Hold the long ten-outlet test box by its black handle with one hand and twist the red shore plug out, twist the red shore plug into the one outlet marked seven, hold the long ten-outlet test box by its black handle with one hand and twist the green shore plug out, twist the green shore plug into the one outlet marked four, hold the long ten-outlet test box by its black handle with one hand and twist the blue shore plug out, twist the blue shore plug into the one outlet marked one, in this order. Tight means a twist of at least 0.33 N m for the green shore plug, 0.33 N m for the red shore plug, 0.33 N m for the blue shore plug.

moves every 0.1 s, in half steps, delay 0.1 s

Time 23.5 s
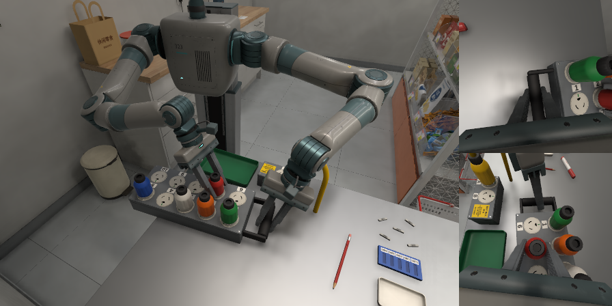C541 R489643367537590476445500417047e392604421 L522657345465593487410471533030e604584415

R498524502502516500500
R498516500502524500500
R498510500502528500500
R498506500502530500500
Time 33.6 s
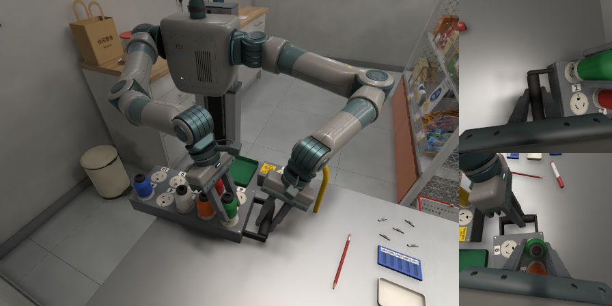C541 R498637344529594481445500416047e421589417 L522657345465593487410471533030e604583415

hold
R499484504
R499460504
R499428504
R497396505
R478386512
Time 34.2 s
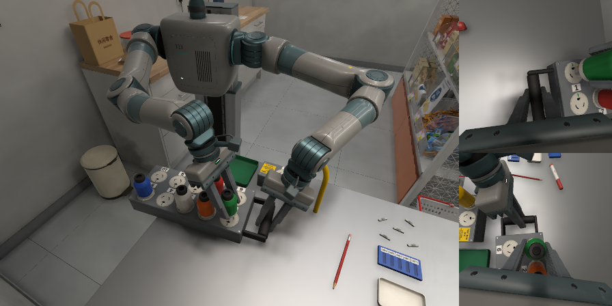C541 R498632344529594481445500416047e421586417 L522657345465593487410471533030e604583415

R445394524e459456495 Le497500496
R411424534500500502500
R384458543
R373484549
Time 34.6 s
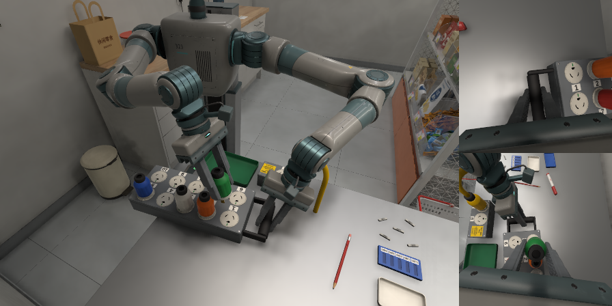C541 R492615346529594480445499416047e414578416 L522657345465593487410471533030e604583415

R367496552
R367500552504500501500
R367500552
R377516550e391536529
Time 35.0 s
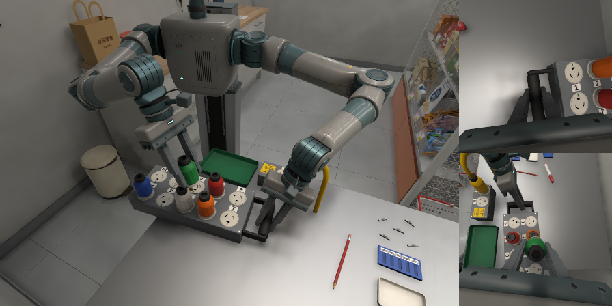C541 R470613354528594480445499416047e391582418 L522657345465593488410471533030e604583415

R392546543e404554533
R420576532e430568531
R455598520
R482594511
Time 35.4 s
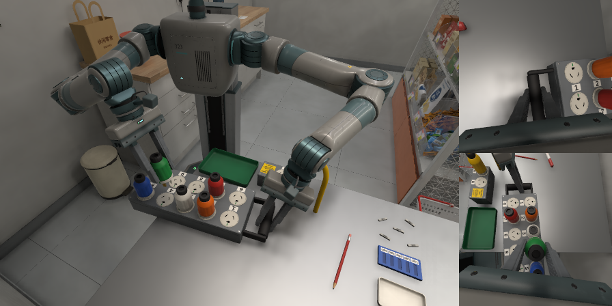C541 R452619361528594481445500416047e373590423 L522657345465593487410471533030e604583415

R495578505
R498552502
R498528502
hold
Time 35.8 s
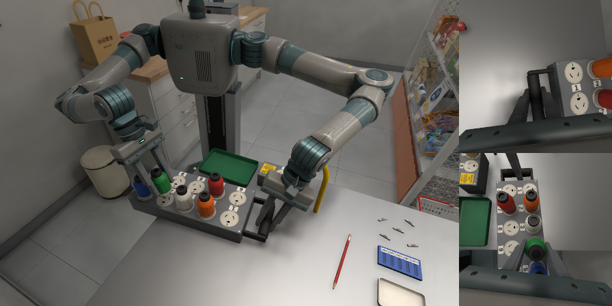C541 R450634362528594482445500416047e370599426 L522657345465593487410471533030e604583415

hold
hold
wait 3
R496498503506498509500
R492502503509498517500
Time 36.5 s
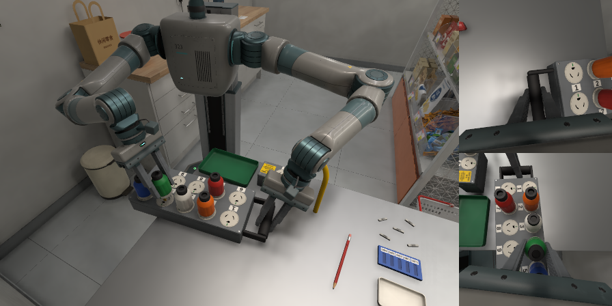C541 R450635362527594482445500416047e370600426 L522657345465593487410471533030e604583415

R492502503512498522500
R494502503512498522500
R494500503
hold
